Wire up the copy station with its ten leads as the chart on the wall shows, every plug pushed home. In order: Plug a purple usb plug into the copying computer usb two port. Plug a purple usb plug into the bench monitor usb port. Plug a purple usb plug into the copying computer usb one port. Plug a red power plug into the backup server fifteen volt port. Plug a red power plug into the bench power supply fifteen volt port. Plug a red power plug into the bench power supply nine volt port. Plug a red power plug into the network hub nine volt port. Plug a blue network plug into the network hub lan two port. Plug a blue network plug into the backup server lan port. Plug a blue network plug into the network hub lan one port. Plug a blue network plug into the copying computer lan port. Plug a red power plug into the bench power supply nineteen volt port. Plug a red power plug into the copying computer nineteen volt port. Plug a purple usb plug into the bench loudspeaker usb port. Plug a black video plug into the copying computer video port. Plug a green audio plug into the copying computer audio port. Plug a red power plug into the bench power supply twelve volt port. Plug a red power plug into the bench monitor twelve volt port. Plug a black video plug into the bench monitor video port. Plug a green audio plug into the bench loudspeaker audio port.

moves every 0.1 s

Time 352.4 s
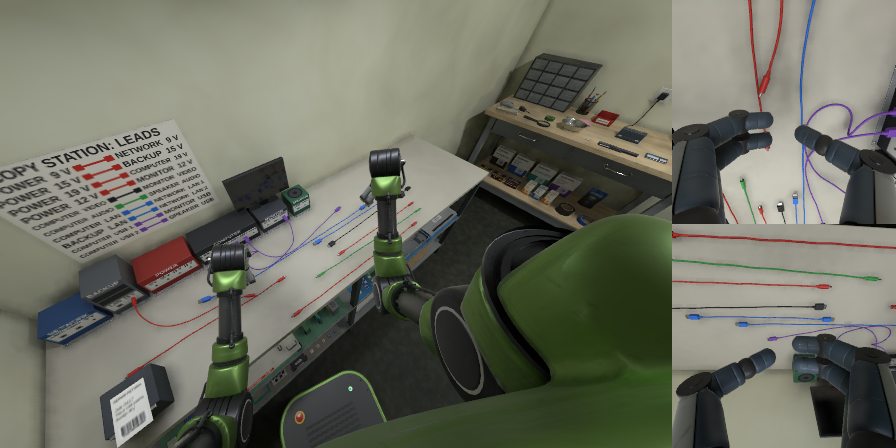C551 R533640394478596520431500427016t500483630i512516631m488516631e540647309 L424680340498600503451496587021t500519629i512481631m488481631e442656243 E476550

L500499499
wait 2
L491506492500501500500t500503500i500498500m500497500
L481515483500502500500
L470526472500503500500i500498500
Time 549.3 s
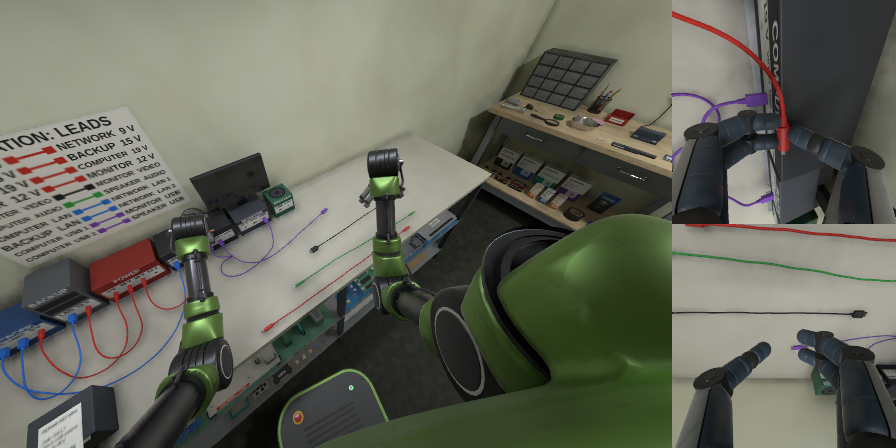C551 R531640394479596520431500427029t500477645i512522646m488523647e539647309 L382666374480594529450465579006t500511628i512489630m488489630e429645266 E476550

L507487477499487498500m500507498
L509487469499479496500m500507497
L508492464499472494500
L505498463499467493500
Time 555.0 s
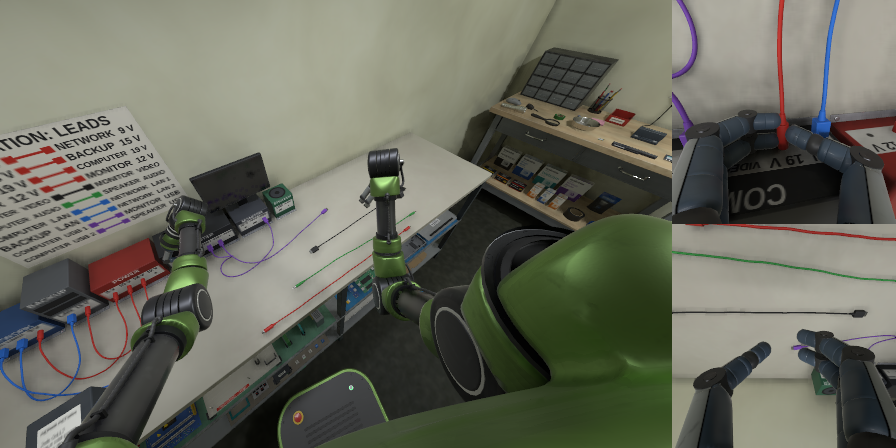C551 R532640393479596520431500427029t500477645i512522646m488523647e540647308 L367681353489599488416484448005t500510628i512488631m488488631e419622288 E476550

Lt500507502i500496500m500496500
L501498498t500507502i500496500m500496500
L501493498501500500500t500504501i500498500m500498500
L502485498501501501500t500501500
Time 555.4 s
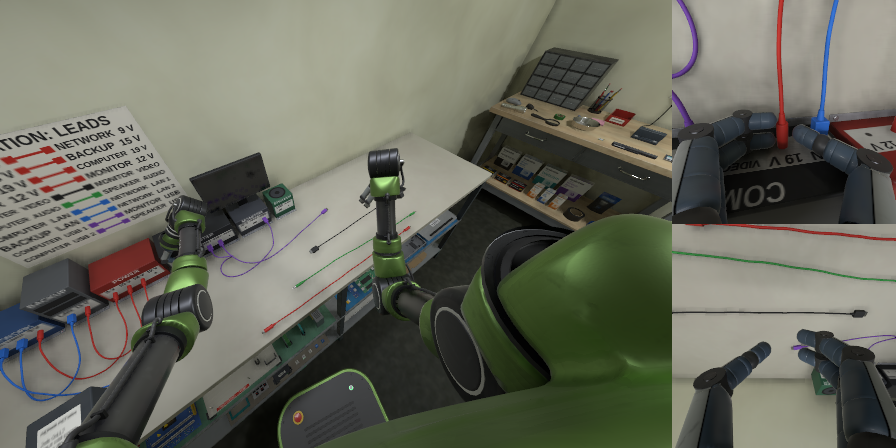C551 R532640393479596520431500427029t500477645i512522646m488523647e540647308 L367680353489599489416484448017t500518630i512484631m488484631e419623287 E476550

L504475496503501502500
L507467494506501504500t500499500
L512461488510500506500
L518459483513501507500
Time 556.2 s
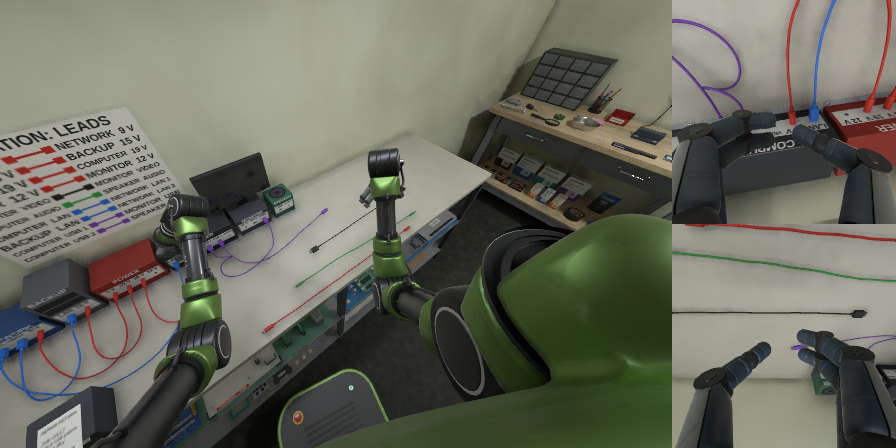C551 R532640393479596520431500427029t500477645i512522646m488523647e540647308 L379660349482598510410487459016t500517630i512484631m488484631e429640273 E476550

L546498515498535495500
L544503519496536495500
L543505520495536496500
L543506521495537497500
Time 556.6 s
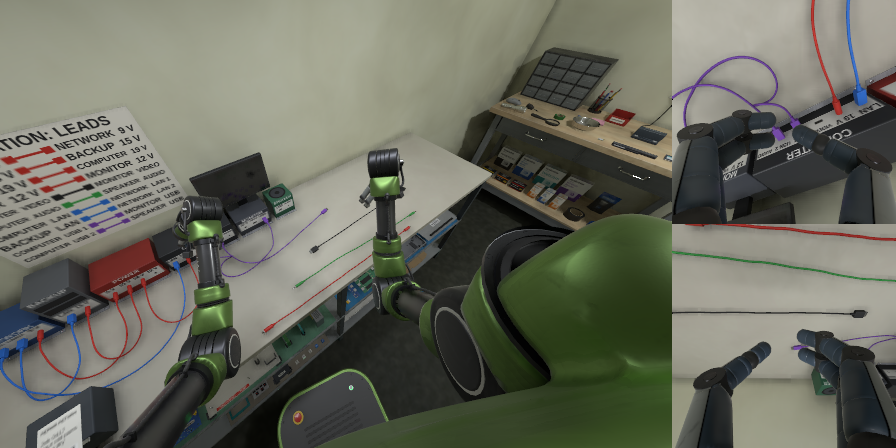C551 R532640393479596520431500427029t500477645i512522646m488523647e540647308 L394661354491599512400491498016t500517630i512484631m488484631e434642271 E476550

L542506521495537498500
L542507522496536498500
L539506521497534499500
L536506519497530499500
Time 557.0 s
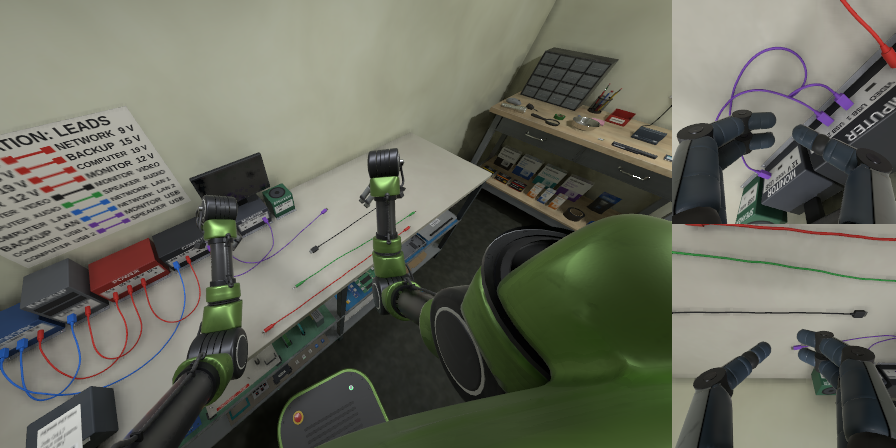C551 R532640393479596520431500427029t500477645i512522646m488523647e540647308 L408663361497600508408494538016t500517630i512484631m488484631e437642271 E476550

L529505516498525499500
L523504512499520499500
L514502507500513500500
hold
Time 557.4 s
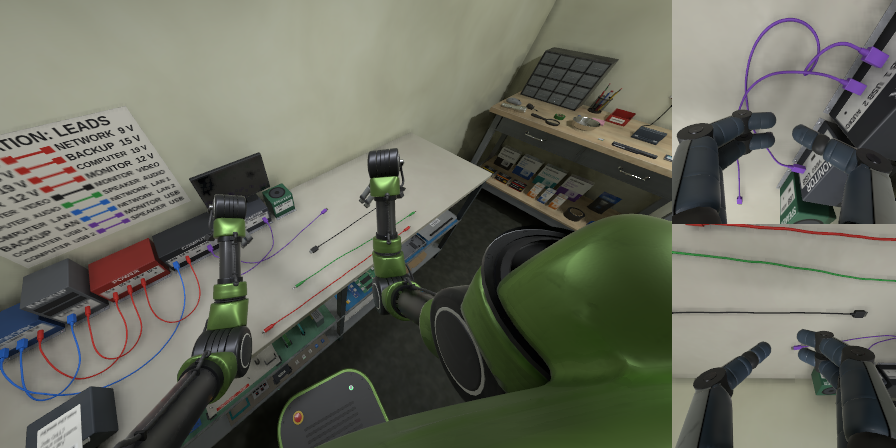C551 R532640393479596520431500427029t500477645i512522646m488523647e540647308 L416665366500600506420496559016t500517630i512484631m488484631e439642272 E476550

hold
hold
L500499499
hold
B501498500
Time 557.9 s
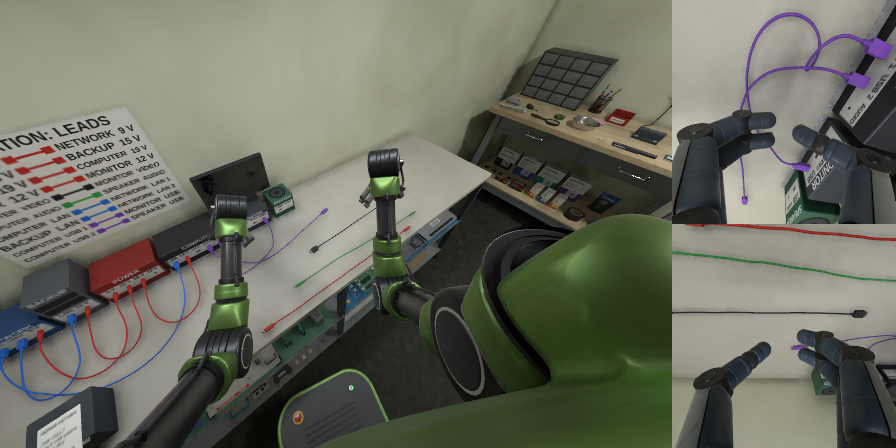C551 R532640393479596520431500427029t500477645i512522646m488523647e540647308 L417665367500600506421496561016t500517630i512484631m488484631e440642272 E476550

B502491500
B505481500
B507470499
B510460499
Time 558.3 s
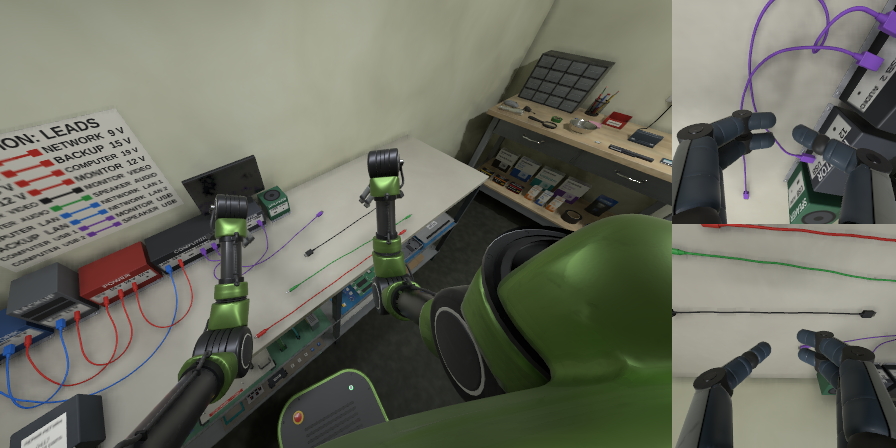C551 R532639394479596520431501427029t500477645i512522646m488523647e540648308 L418665367500600507421496561016t500517630i512484631m488484631e439642272 E476550

B512452499
B514446500
B515441499
B516437499
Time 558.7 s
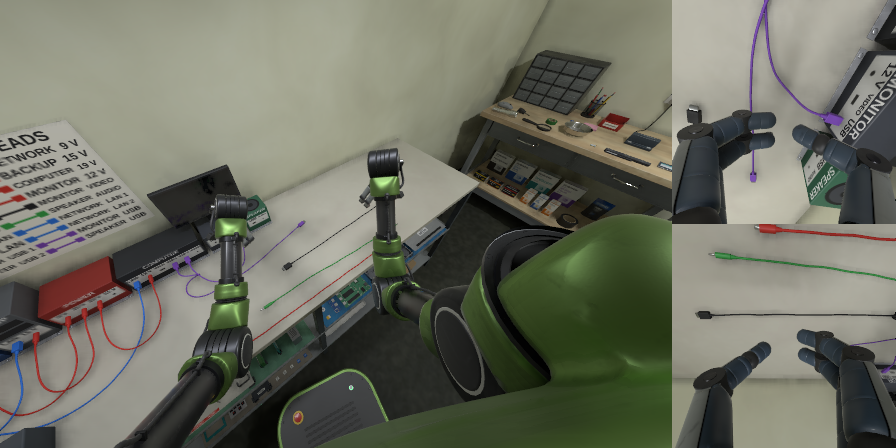C551 R532640393479596520431500427029t500477645i512522646m488523647e537647306 L417665367500600507421496561016t500517630i512484631m488484631e437642270 E476550

B517435499
B517434499
B516435499
B515439499
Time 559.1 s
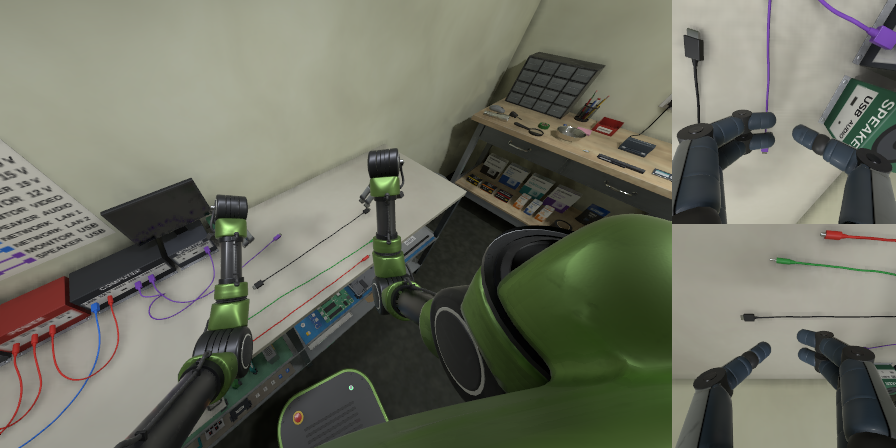C551 R532640393478596520431500427029t500477645i512522646m488523647e537647306 L417665366499600506421496561016t500517630i512484631m488484631e436642270 E476550

B514444500
B513450500
B511458500
B509467499
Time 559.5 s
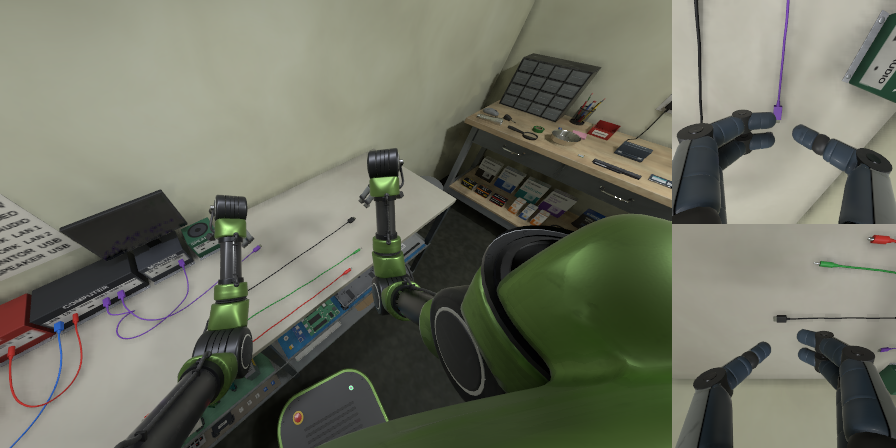C551 R531640393478596520431500427029t500477645i512522646m488523647e539647308 L416665366499600506421496561016t500517630i512484631m488484631e438642271 E476550

B506476499
B503486500
hold
hold
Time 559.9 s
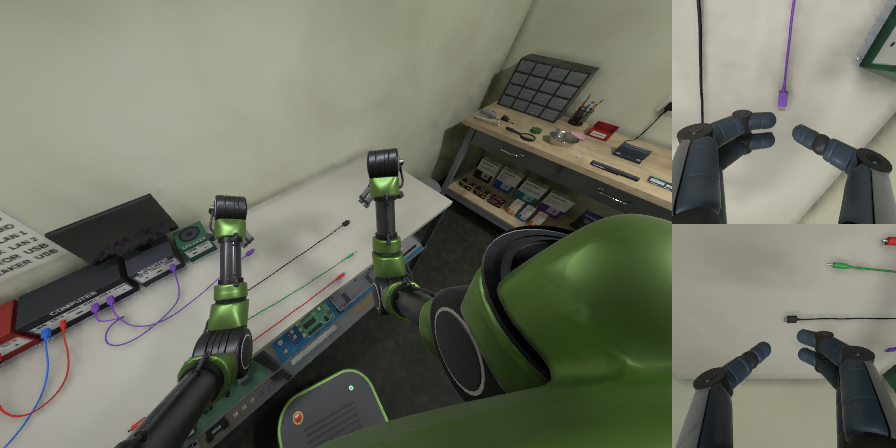C551 R531640393478596520431500427029t500477645i512522646m488523647e539647308 L416665366499600506421496561016t500517630i512484631m488484631e439642271 E476550

hold
hold
hold
hold
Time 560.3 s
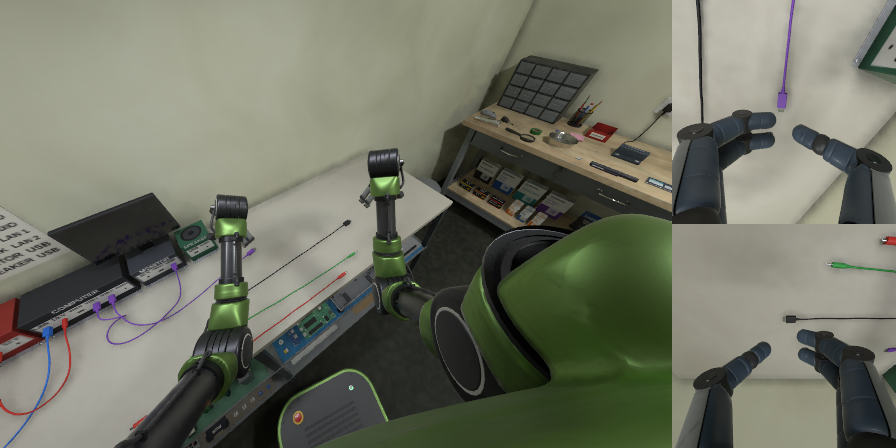C551 R532640393479596520431500427029t500477645i512522646m488523647e540647308 L417665367500600506421496561016t500517630i512484631m488484631e440642272 E476550

hold
hold
hold
hold
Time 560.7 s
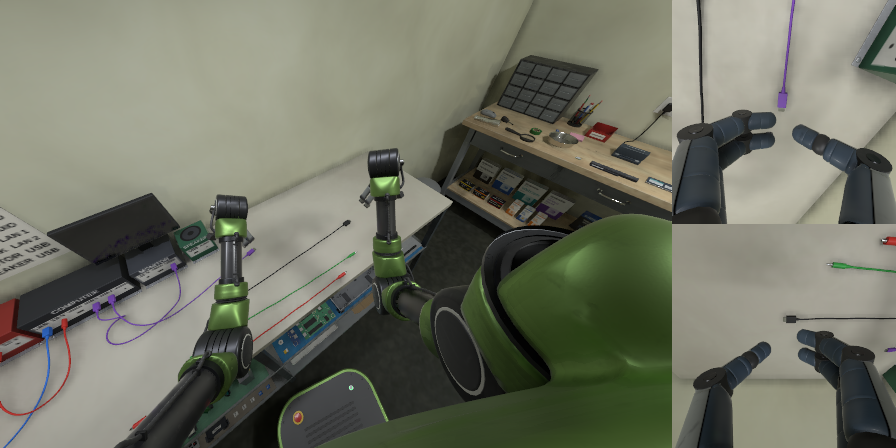C551 R532640393479596520431500427029t500477645i512522646m488523647e540647308 L417665367500600507421496561016t500517630i512484631m488484631e440642272 E476550

hold
hold
L500510499t500505500i500496500m500496500
L499522500500501500500
L499537500t500504500m500496500
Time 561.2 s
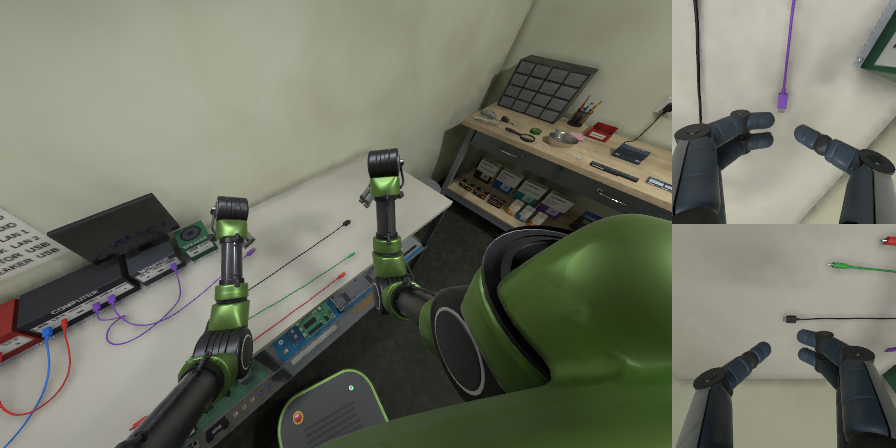C551 R532640393479596520431500427029t500477645i512522646m488523647e540647308 L417667367500600506421496561021t500520630i512482631m488482631e440643271 E476550

L499545500
L499547499
L499543499
L500534499
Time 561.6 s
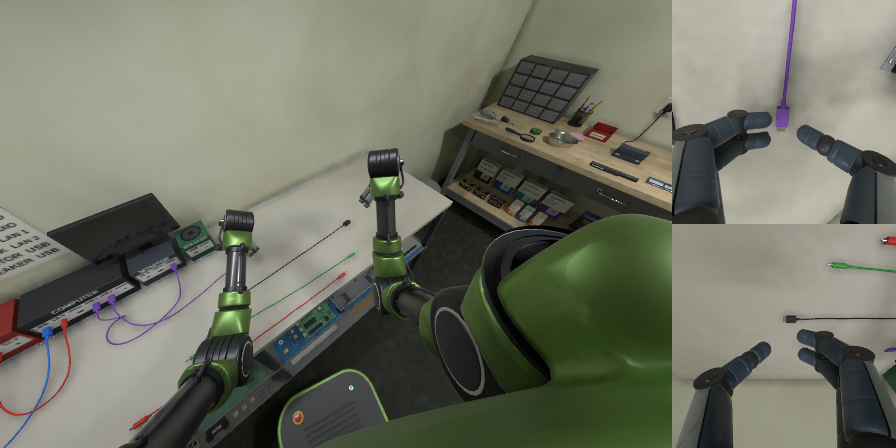C551 R532640393479596520431500427029t500477645i512522646m488523647e540647308 L417682367500600506421496562025t500521630i512480631m488480631e440645268 E476550

L500526498
L500517498
L500510499
hold
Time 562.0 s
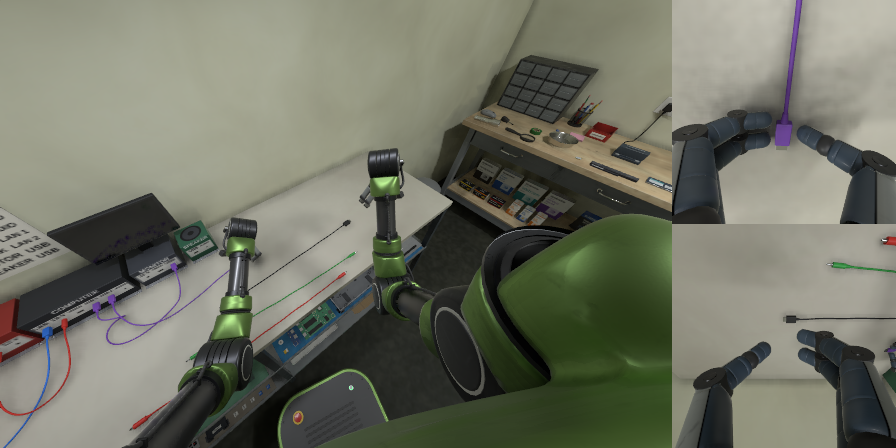C551 R532640393479596520431500427029t500477645i512522646m488523647e540647308 L417689367500600506421496562024t500521630i512480630m488480631e440646267 E476550

hold
hold
Lt500496500i500503501m500504500
Lt500495500i500504501m500505500
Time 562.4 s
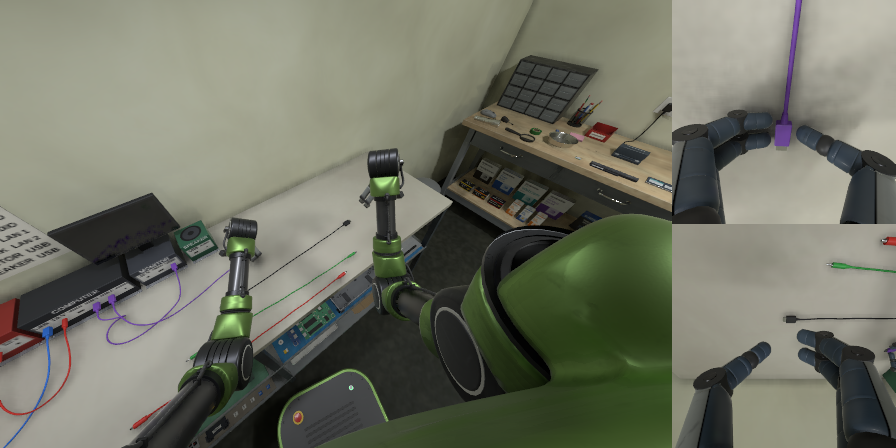C551 R532640393479596520431500427029t500477645i512522646m488523647e540647309 L416689367499600506421496562022t500520629i512481630m488481631e440645267 E476550

Li500504501m500505500
Lt500495501i500504501m500505500
Lt500496501i500504501m500505500
Lt500498501i500504501m500505500
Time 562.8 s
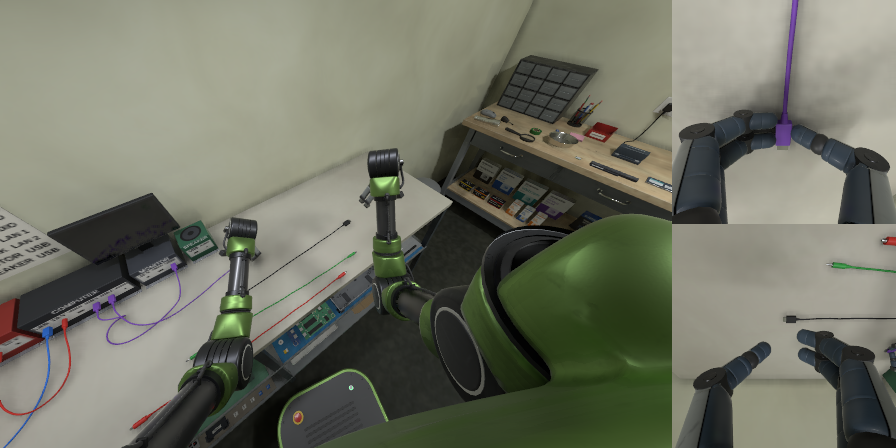C551 R532640393479596520431500427029t500477645i512522646m488523647e540647309 L416689367499600507421495562013t500515630i512485631m488485631e440645267 E476550

Lt500499499i500500499m500501499
L500502498t500497498i500501499m500502498
Lt500495497i500503498m500503497
Lt500494497m500504498
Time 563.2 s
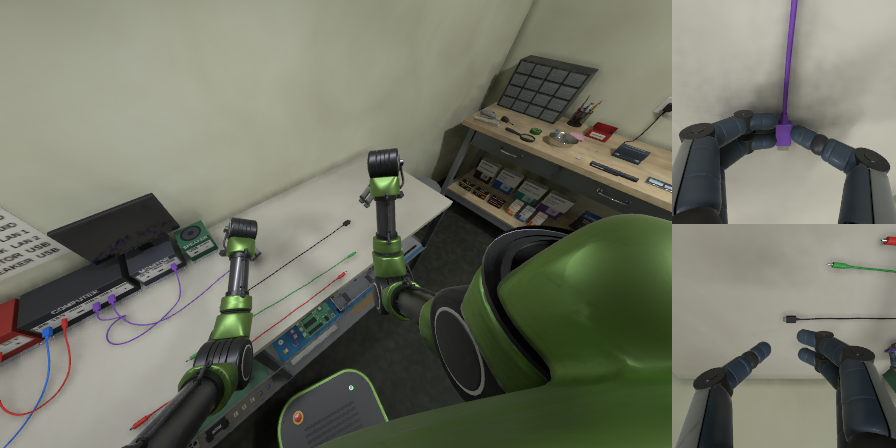C551 R532640393479596520431500427029t500477645i512522646m488523647e540647308 L416689367499600507421495562012t500515629i512486630m488486631e440645267 E476550

hold
hold
L499494498500501499500
L498486499501501499500
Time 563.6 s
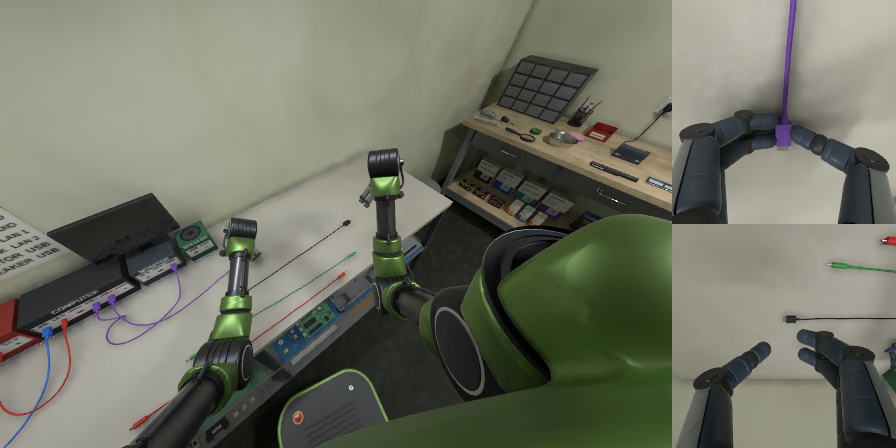C551 R532640393479596520431500427029t500477645i512522646m488523647e540647308 L416689367500600506422496562011t500514629i512486630m488486631e440645267 E476550

L493474500504502497500
L487464500507503496500
L476456500512506494500t500497498
L465452500516508495500t500498499i500503499m500503499
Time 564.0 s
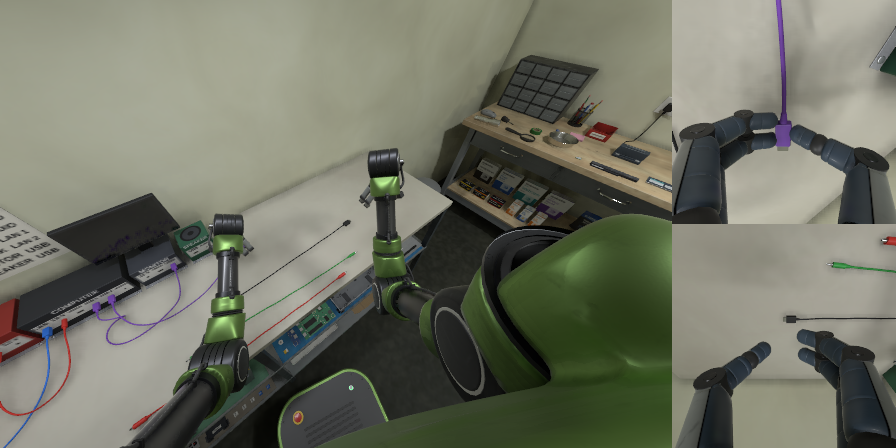C551 R532640393478596520431500427029t500477645i512522646m488523647e540647308 L412677368505599515424494565012t500514629i512485630m488486631e438646266 E476550

L454453499516511499500
L446458498513513504500
L441466498509513510500
L440474499505512515500
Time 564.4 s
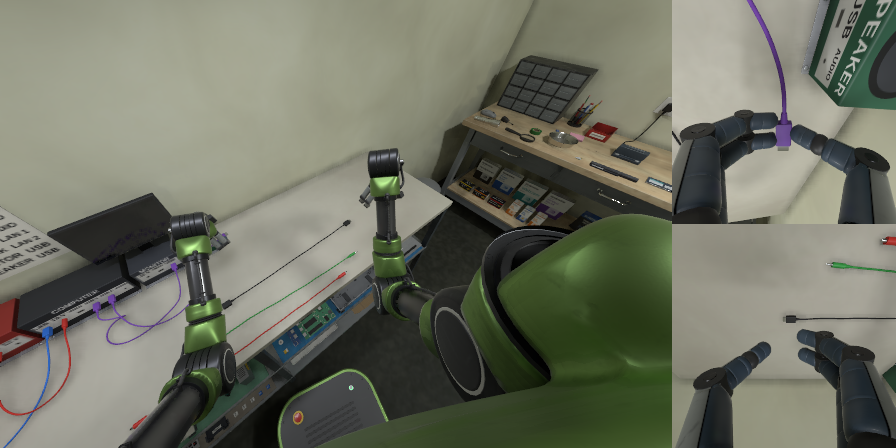C551 R532640393479596520431500427029t500477645i512522646m488523647e540647308 L395664368503596528434481573012t500515629i512486630m488486631e431647264 E476550

L446486500501509517500t500496498m500503498
L455497502498506517500i500503498
L468506504496503514500t500495498i500504498m500504498
L481510504496501511500t500497499i500503499m500502499
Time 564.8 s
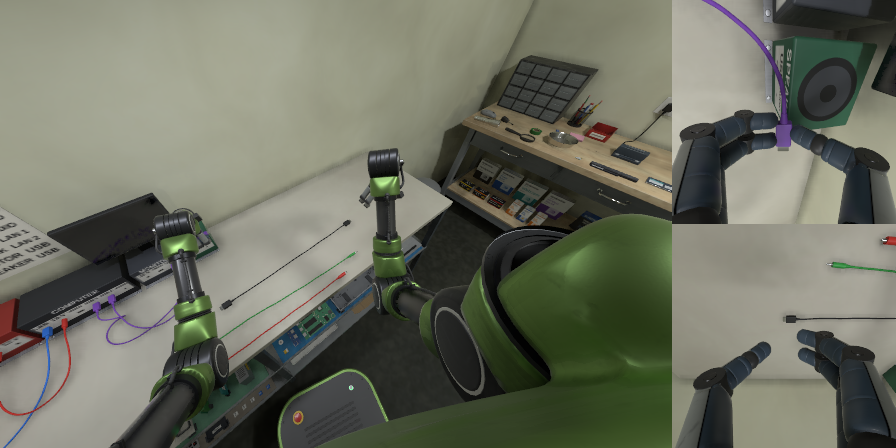C551 R532640393479596520431500427029t500477645i512522646m488523647e540647308 L382663369490596527443473578012t500515629i512486630m488486630e427645265 E476550

L490511503
L496509502499500504500
L498508502
L498510501i500503498m500503499
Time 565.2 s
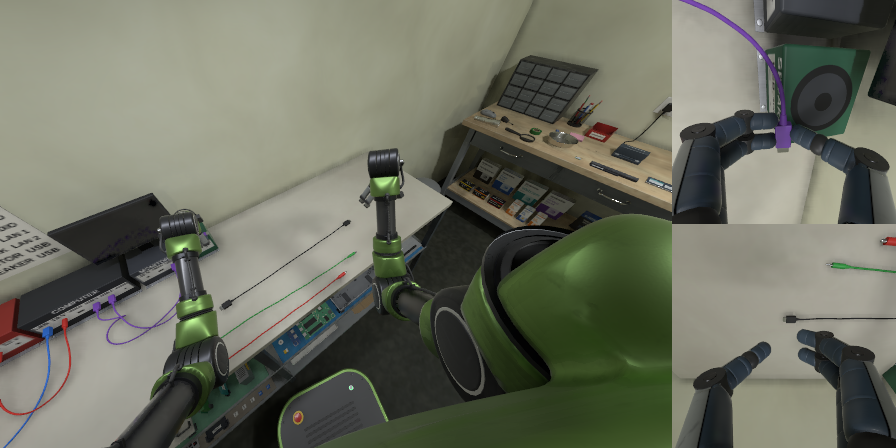C551 R532640393479596520431500427029t500477645i512522646m488523647e540648309 L378666371484596524445471578011t500514629i512486630m488486630e426644266 E476550

L498512502t500496498
L498512502i500503499m500504499
L499512501
hold
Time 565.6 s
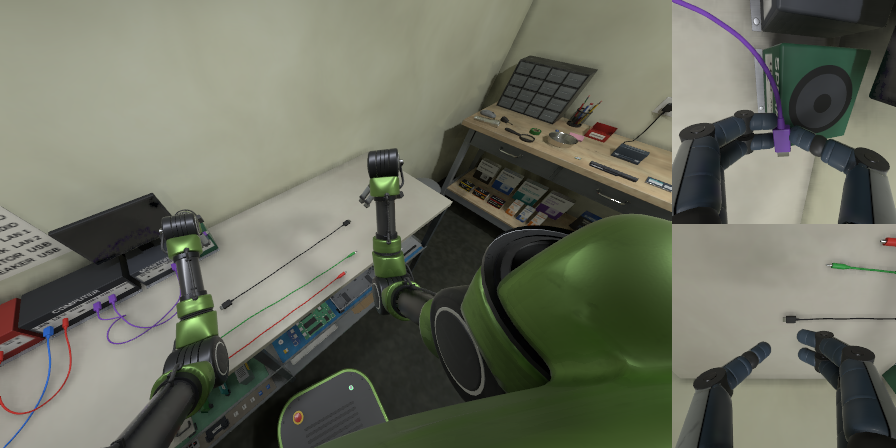C551 R531640394478596520431500427029t500477645i512522646m488523647e539648309 L378667372483595525446470578010t500513626i512486629m488486630e426644267 E476550

L499511500t500497500
hold
hold
hold
L502500494499497498500t500495499i500505498m500506498
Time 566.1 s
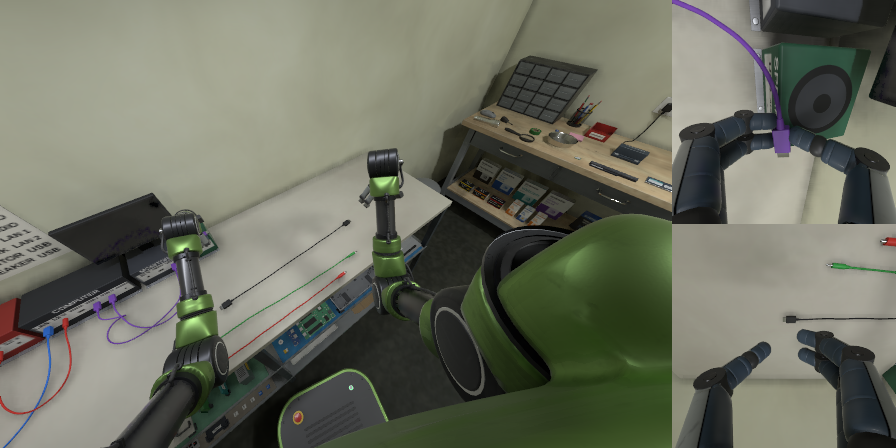C551 R531640394478596520431500427029t500477645i512522646m488523647e539647309 L377667372483595525446470578010t500512626i512486629m488486630e426644267 E476550

L506491488499494497500t500494498i500506498m500507497
L510489480498487496500
L514489474498479495500t500493497
L515493469498471493500t500496499i500504498m500505498
